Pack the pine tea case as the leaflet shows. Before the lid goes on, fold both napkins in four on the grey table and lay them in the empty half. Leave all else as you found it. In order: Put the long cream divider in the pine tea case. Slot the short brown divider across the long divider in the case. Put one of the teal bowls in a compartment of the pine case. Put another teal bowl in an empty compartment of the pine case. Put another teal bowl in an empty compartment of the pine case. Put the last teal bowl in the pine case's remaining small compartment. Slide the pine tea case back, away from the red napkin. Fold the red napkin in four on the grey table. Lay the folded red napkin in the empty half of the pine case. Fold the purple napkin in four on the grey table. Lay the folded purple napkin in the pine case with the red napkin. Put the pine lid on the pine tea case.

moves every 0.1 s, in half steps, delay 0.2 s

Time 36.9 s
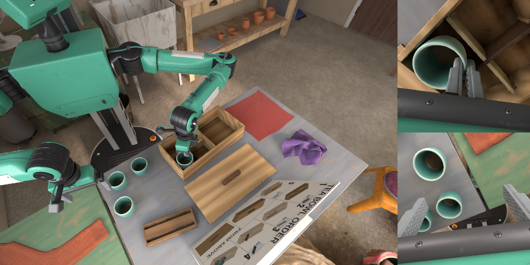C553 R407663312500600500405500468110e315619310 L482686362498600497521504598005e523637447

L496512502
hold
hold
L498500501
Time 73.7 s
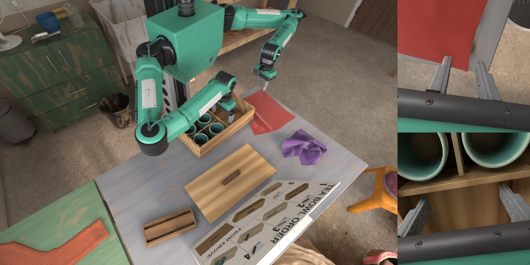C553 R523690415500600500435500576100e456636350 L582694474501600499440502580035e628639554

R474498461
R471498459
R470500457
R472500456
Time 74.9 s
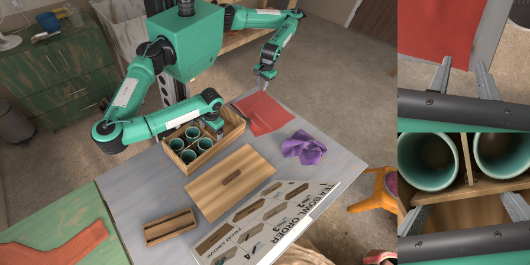C553 R508690389500600500435500576100e423634351 L582694474501600499440502580035e628640554

hold
hold
hold
R502484517497500499481
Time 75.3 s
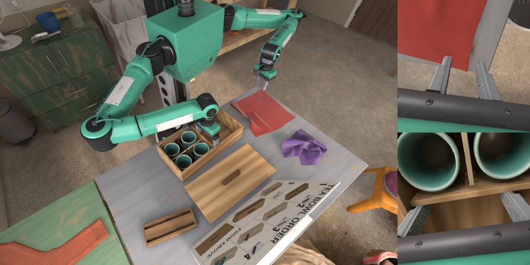C553 R504690383500600500436500576100e416632353 L582694474501600499440502580035e628640554

R504468531499498498460
R509450536500498500460
R512440534500500500460
R520438539
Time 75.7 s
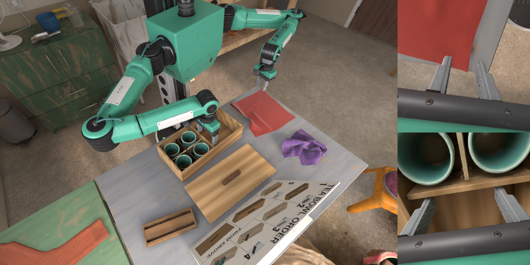C553 R504687386501600500435501576075e418631352 L582694474501600499440502580035e628640554

R527448549502502499500
R543468568504502498500
R555486584504504496500e603488487
R561496592504504496500e619494492
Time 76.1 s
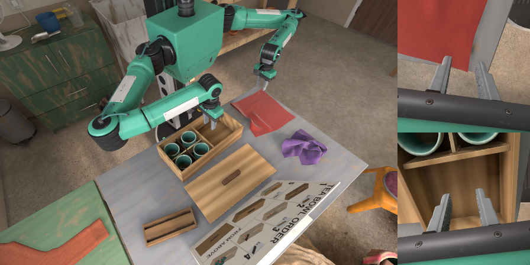C553 R509676394501600500436501576035e427628350 L582694474501600499440502580035e628640554

R562500594504504494500e623498499
R564504593504504494500
R563508591505504493500
R564524584510502488500
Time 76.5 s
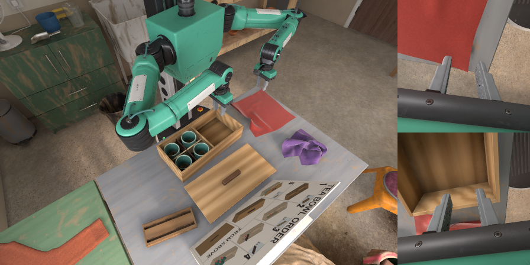C553 R521674413504600503438501578035e450626349 L582694474501600499440502580035e628639554

R566542579513502485500 L499500503
R563558569513502482500 L504512504500502500500
R562566567514502479500 L511526508500506500500
R560564562514500479500e539562521 L509532509
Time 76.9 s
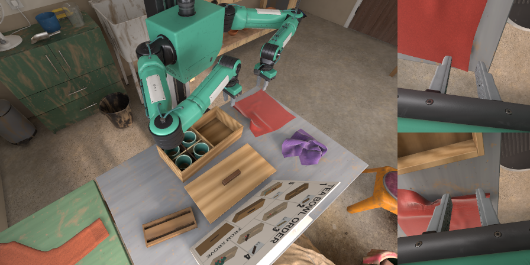C553 R535679431511599508439500580035e472631353 L582694474501600499440502580035e628639554

R555560557513500480500 L505528506500502500500
R540552540510502484500 L501524502
R522544522 L498522501
R510536506503500496500 L496514500
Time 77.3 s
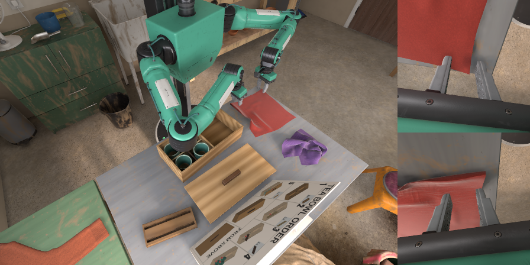C553 R547693445524596518440500580035e483644358 L584700476501600499442502582035e627642558

R504534500
R501522497
hold
hold
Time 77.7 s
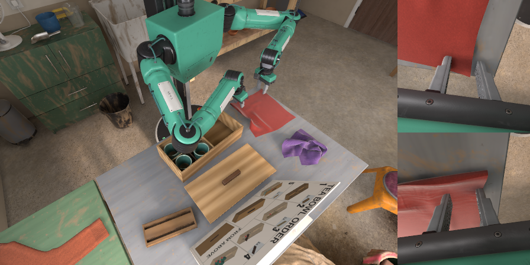C553 R551701448527594520440500580035e484651360 L584702476502600498442502582035e627643558

hold
R508502507 L496510500501500502489
R521502514 L496510500501498502478
R527502518 L497510499501496502500
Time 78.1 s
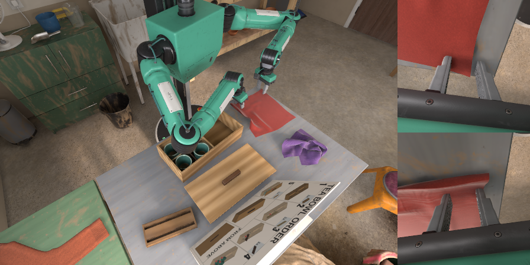C553 R551702448528594520440500580035e483651360 L584702476502600498442502582035e627643558

R525502519 L497510504503496501493
R525502519 L496510504503496501493
R524496517
R512476512 L496510504501498502500
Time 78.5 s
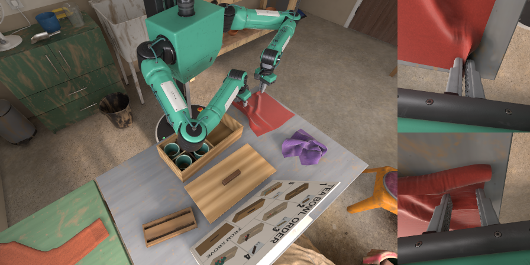C553 R556702452527594520440500580035e489652363 L584702475502600498441503580005e627643558

R495452503496500502500
R463442494486504516500e524440499
R438448488475508530500
R428458486471510537500
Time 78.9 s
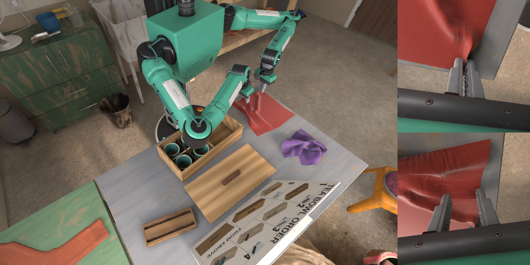C553 R557696453526595518441500581035e493650365 L584702475502600498439503580005e627643558

R433466486475510535500
R457478490485506523500
R482490495494502510500
hold
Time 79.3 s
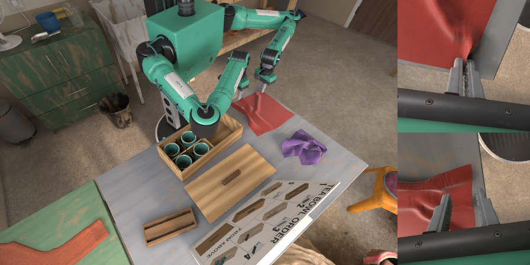C553 R544687450504600500446502584035e501636367 L584702475502600498439503580004e627643558

hold
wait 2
R501500502
hold
hold
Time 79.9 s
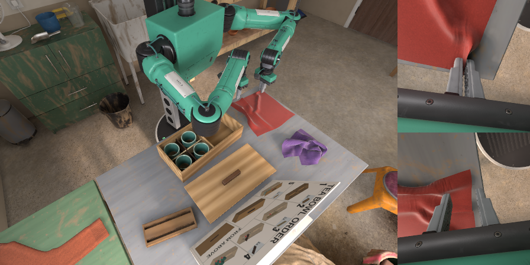C553 R543687450501600498446502584035e502635368 L584702475502600498439503580004e627643558

hold
R496520502500502500500
R496540502500504500500
R494552501500506500500
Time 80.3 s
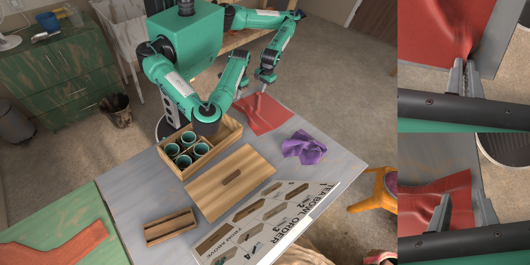C553 R543687450501600498446502584035e502635368 L584702475502600498439503580004e627643558

R496550500500506500500
R496542502
R498532501
R498526501
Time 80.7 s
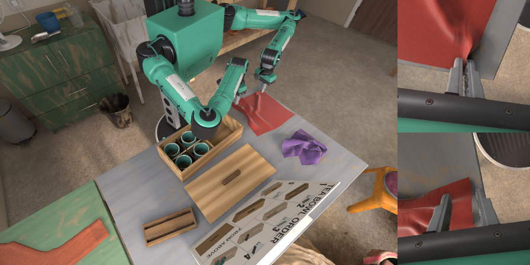C553 R543698451501600498449502586035e502641368 L584702475502600498439503580004e627643558

R498522501
R498512501
hold
hold
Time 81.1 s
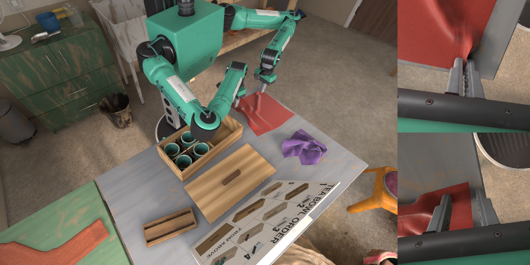C553 R543702451501600498449502586035e501644368 L584702475502600498439503580004e627643558

R497510499501498502489
R498510501501496502477
hold
R496510502502496499493
R496510502502496499493
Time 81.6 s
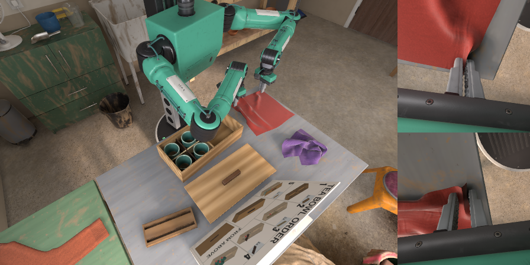C553 R543702450501600498448502586013e501644369 L584702475502600498439503580004e627643558

R496510502501496502500
hold
hold
hold
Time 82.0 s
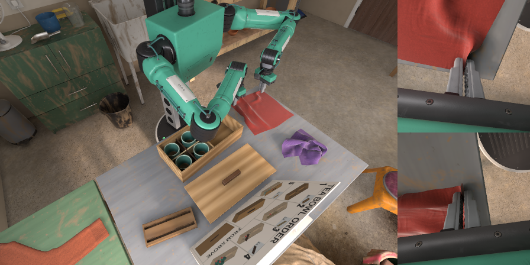C553 R543702450501600498446503584004e501644368 L584702475502600498439503580004e627643558

hold
R479502490503498501500 L496502502
R464490478504496503500 L498494501
R466476468503494501500 L502478495
R480462463503496501495 L506462486500500500495
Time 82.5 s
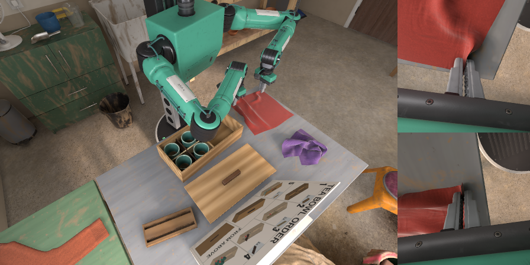C553 R542702450501600498446502584003e500644368 L584702475501600498439502580004e627643558

R501454462 L515450472
R518448455 L524446459
R533446446 L538444446e508470458
R542448432 L546446435
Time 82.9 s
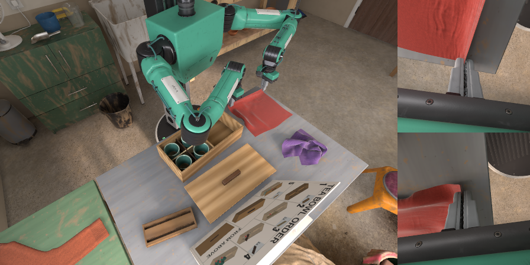C553 R538696442500600500443500582002e492639362 L586696472501600498440502580002e628640556

R549462422 L552460425
R551482419 L554482420
R550510421e483498493 L553510422
R545530429e489510496 L548532429
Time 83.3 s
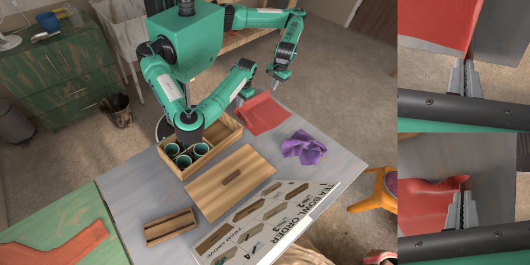C553 R547686429500600500443500582002e487633359 L595685459501600499440501580002e629635546

R540542440e492518497 L540542442
R531542454 L531540455
R517524471 L518524473
hold
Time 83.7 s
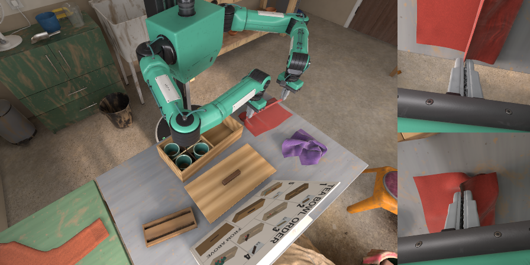C553 R557691415499600500443499583002e484634357 L605690445501600499440501580002e629638535

hold
hold
hold
hold
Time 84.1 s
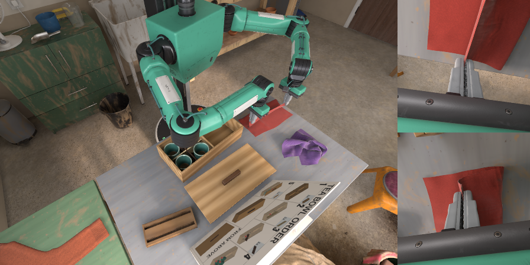C553 R560694411500600500443500582002e484635357 L608694441501600498440502580002e629639532

R505508487 L505508487
R511516472 L510516471
R514522462 L514520460
R514520462 L513520458500500500500
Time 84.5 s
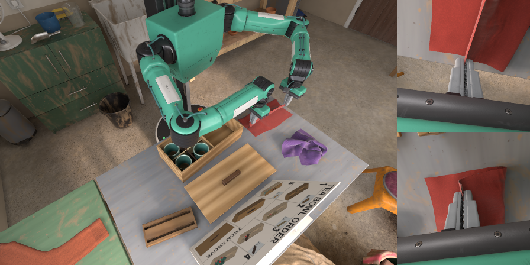C553 R561695409500600500443500582002e484636357 L609695439501600498440502580002e629639531

R514518464 L510518462
R514516469 L508516467500500500500
R508510480 L506510481
hold
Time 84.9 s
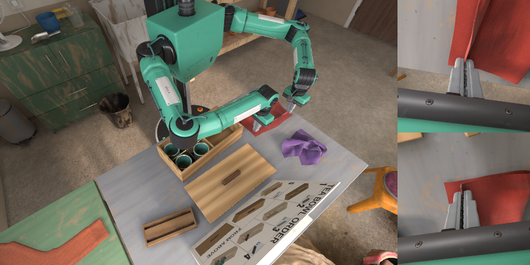C553 R564700402499600500443500582002e483638357 L612699431501600499439502580002e628641524

hold
hold
hold
hold
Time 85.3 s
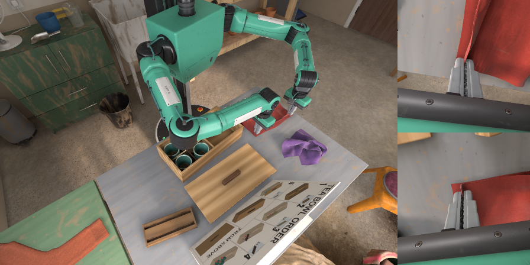C553 R565701400500600500443500582002e483638357 L612700429501600499440502580002e627642522

hold
L500498500
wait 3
R498498501500500500526 L498498501500500500526
hold
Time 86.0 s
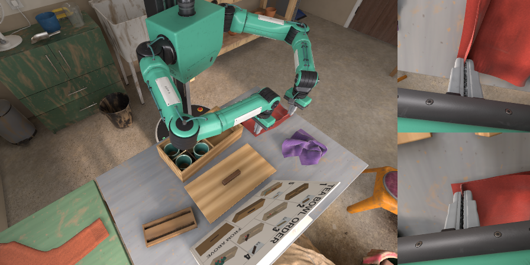C553 R565701400500600500443500582002e483638357 L613700429501600499440502580002e627642522

hold
hold
R504496494495500494500 L504496494494500496500
R513490480485500487500 L513490480483500488500
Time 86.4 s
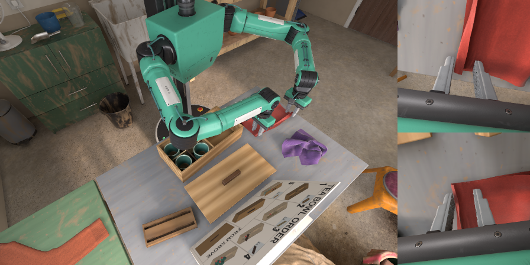C553 R565701400499600500443500582028e483638357 L613700429501600499440501580028e627642521

R519492471477500485500 L519492471477500485500
R519502471474500484500 L519504471476500483500e502502508
R513494478479500486500 L513496478479500486500
R508464489489500492500 L505460488
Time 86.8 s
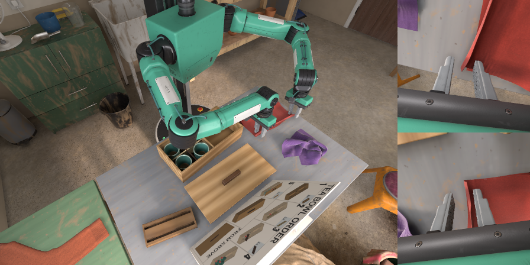C553 R568700396508599488444514582028e483637357 L616699425509599487440516579028e627642523

R513440503497510499500 L495436507497488499500
R527438518503528501500 L483440529501468506500
R549454531505550502503 L470460548500448513503
R566474543508568503500e590492547 L460480562498430519500
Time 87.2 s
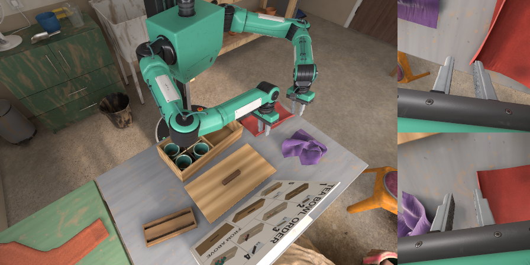C553 R571692394512598481449522583028e484633357 L616691424514597481436523574028e628640525

R577488551508578503500 L455494571496422520500
R580492554509582500500 L453496572495420521500e503508552
R580492554511582499500 L452496571492418520500
R580490554510582497500 L454496570488418517500
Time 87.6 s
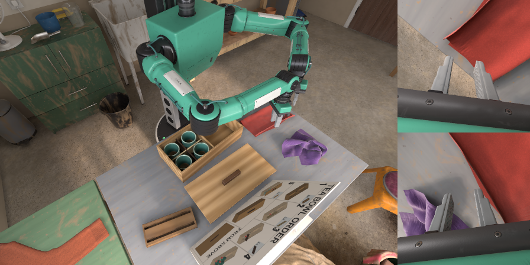C553 R586687403501599484495516599031e501631366 L608688437510598485407514533031e629640532

R580492554509582496503 L458496563485418514504
R580492554508582494500 L465496551484418512500
R572494556505578493500 L479496526485432510500
R556498559505572493500 L499496494490456507500
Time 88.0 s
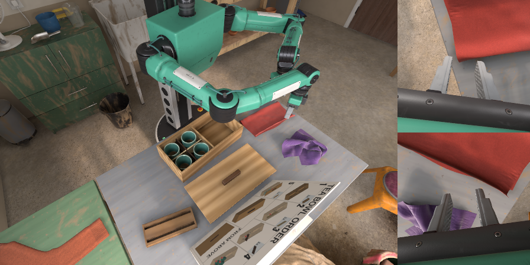C553 R603686415495600492552509585034e518633381 L599687450508598480403502474035e629642545

R533504562504554494500 L510496479495478503500
R503510561502528495500
R488508548 L498498496500498500500
hold
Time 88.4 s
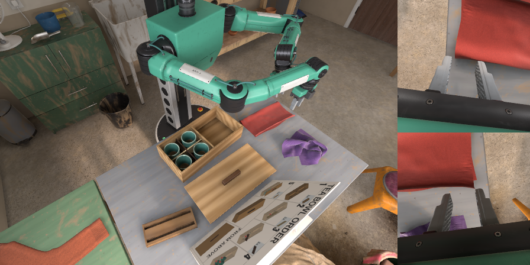C553 R613686428496600498584504554034e528634394 L599687450510597476415496448035e628644548

hold
hold
R497500499
hold
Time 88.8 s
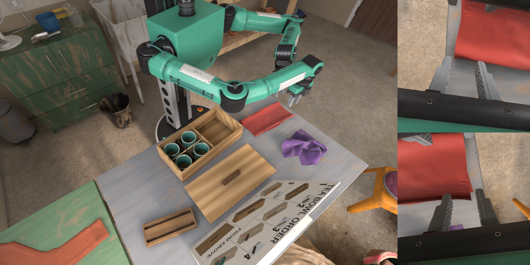C553 R612687432497600498585504553034e528635395 L599687450510597476415496448035e628644548

hold
R496496500 L496498500
hold
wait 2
R497518499500506500500 L501518497500496500500
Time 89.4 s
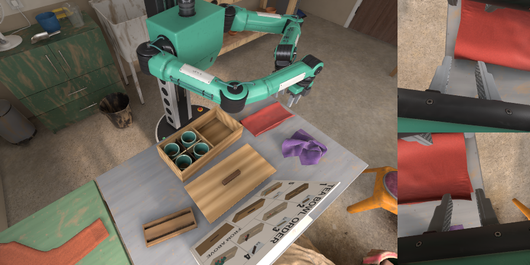C553 R611687432497600498585504553034e528635395 L599687450510597476415496448035e628644548

R499540498501510502500 L506538495499492498500e496514497
R500554500501512502500 L508550494499492498500e496516497
R502550499500512500500 L508548494499492498500
R499538498 L503538496
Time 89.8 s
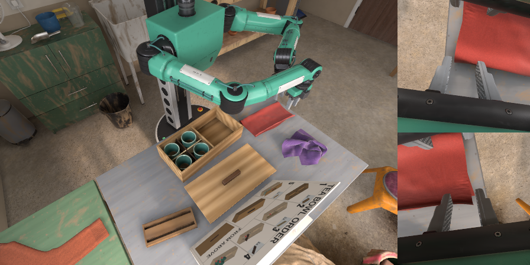C553 R612693432496600498587504549034e528637395 L600692449511597477417496445035e628646548

R498528496 L499528498
R500524496 L497524499500498500500
R500522496 L498520501
R498512496 L498512501
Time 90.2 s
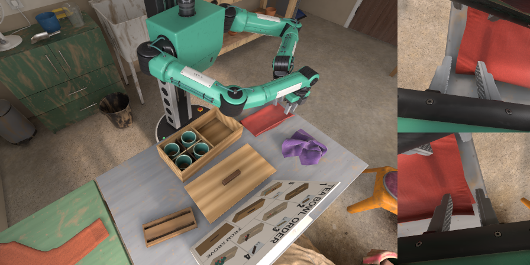C553 R612701432496600498589504545034e528642396 L601700448512596477418496442035e627649547

hold
hold
R496508497501502502490 L496508500502500499489
R493508495499502503490 L494508496502500499478
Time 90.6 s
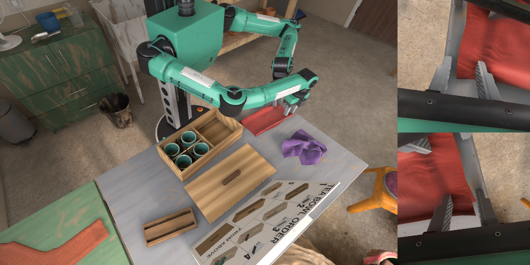C553 R612703431497600498589504546034e528643397 L601701448512596476419496442035e627650548

R490508494497500504490 L491508496
R490510494498500505490 L491510496501500502492
R491510496500500504492 L491510496500500500492
R490510494499500503493 L492510497
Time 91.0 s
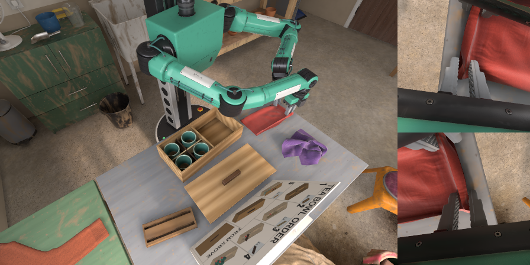C553 R611703431495600497589505545014e528643396 L600701448513596477419497442009e627650547

R493510495499500503495
R494510496499500503495
R496510496501500502495
hold
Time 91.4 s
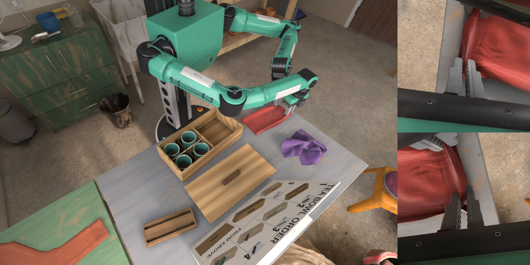C553 R611703430494600497589507545009e528643397 L599701447513596476419497441006e627651546

hold
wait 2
R487490491 L486492494
R477470485 L476474487
R468450480 L466454481501502502495
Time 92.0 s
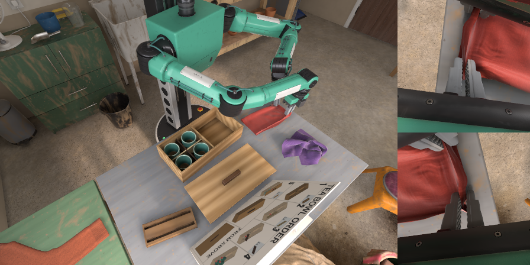C553 R611703430494600497589507545009e528643397 L599701447513596476419497441006e627651546

R460440482 L460444482
R452438475 L452440475500500500500
R444442468498500501500 L444442468e499478431
R434450461 L434450461e497478421
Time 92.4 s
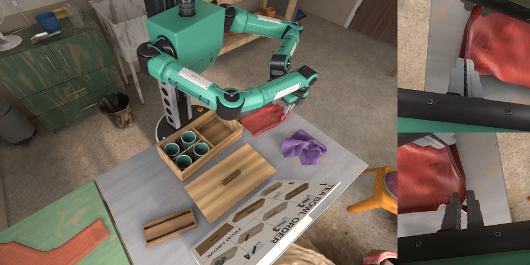C553 R605694427494600497589507545009e524639389 L594694444512597477418496442002e628649539

R428462458 L426462459
R425482457 L423482458
R425500457 L425500457
R429520460 L429520460
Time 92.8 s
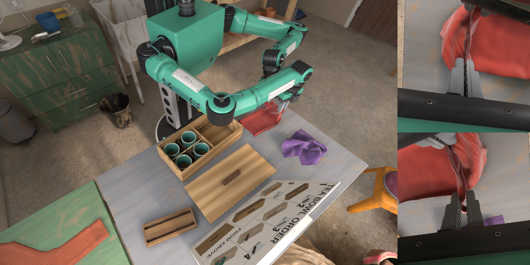C553 R593684419494600496589507545009e514635377 L581684436512597477419497442002e627645523

R435532463 L435532463
R445536469 L445536469
R454530476 L456530475
R473516487 L475518486
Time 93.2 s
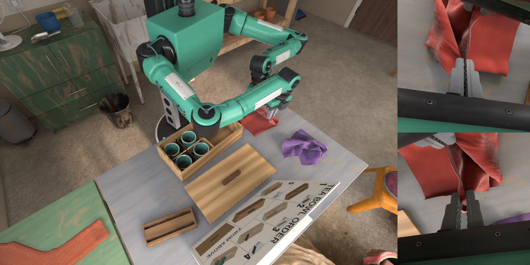C553 R578687410493600497589507545009e501637367 L567687427512597477419497442002e622648507

L489506496
R499500503
hold
hold
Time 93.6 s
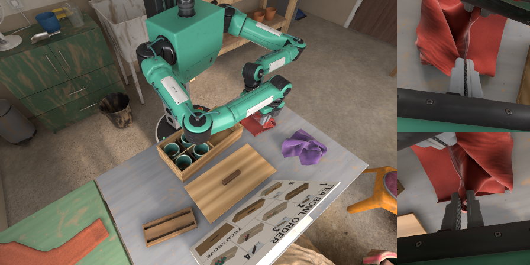C553 R572692406493600497589507545009e495639363 L561691423512597477419497442002e619651501

hold
R500498500 L501498502
hold
R501498502
hold
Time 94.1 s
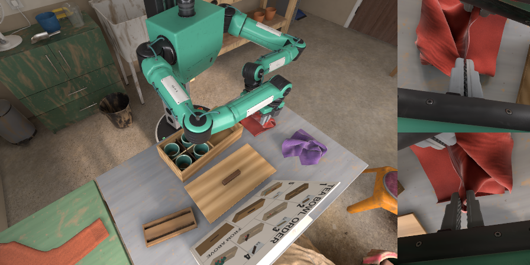C553 R572692406493600497589508545009e495639363 L561691424512597477419497442002e619651501

hold
hold
R487506497 L487508495
R477516494 L474518488
R469524491 L466524486
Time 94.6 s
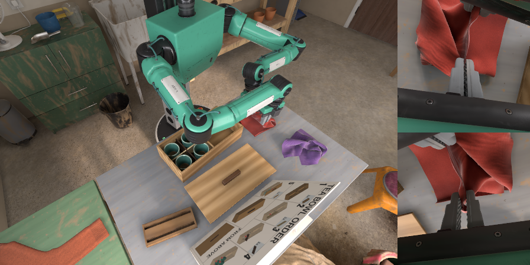C553 R573692406493600497589508545009e495639363 L561691424512597477419497442002e619651501

R470524493 L466524486
R473524495 L469524486
R476522496 L475522490
R486514498 L485512496
